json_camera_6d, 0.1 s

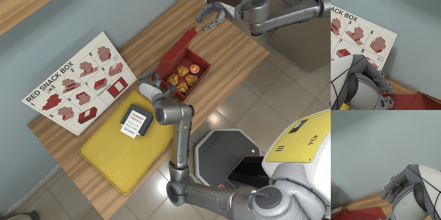R 170 -403 861, -76 49 44, -43 -87 23, 38, tips 14 24 134, 24 78 136, 6 78 135, -12 78 132. L -51 -156 815, 22 -64 73, 97 25 -6, 0, tips 17 -43 133, 25 -57 135, 6 -60 135, -11 -47 60. Base. Camera 939, 0 -25 -97
{"right": {"position": [0.170, -0.403, 0.861], "rotation": [-0.494, 0.013, -0.869, -0.429, -0.873, 0.231], "gripper": 0.038, "thumb": [0.014, 0.024, 0.134], "index": [0.024, 0.078, 0.136], "middle": [0.006, 0.078, 0.135], "ring": [-0.012, 0.078, 0.132]}, "left": {"position": [-0.051, -0.156, 0.815], "rotation": [0.144, -0.723, -0.675, 0.966, 0.252, -0.063], "gripper": 0.000, "thumb": [0.017, -0.043, 0.133], "index": [0.025, -0.057, 0.135], "middle": [0.006, -0.060, 0.135], "ring": [-0.011, -0.047, 0.060]}, "base": [0.000, 0.000, 0.000]}

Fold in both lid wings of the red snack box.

{"right": {"position": [0.151, -0.396, 0.871], "rotation": [-0.498, 0.015, -0.867, -0.431, -0.872, 0.232], "gripper": 0.038, "thumb": [0.014, 0.024, 0.134], "index": [0.024, 0.077, 0.135], "middle": [0.006, 0.078, 0.135], "ring": [-0.012, 0.078, 0.132]}, "left": {"position": [-0.051, -0.156, 0.815], "rotation": [0.142, -0.722, -0.677, 0.966, 0.250, -0.065], "gripper": 0.000, "thumb": [0.013, -0.061, 0.125], "index": [0.024, -0.050, 0.132], "middle": [0.006, -0.050, 0.130], "ring": [-0.011, -0.047, 0.060]}, "base": [0.000, 0.000, 0.000]}
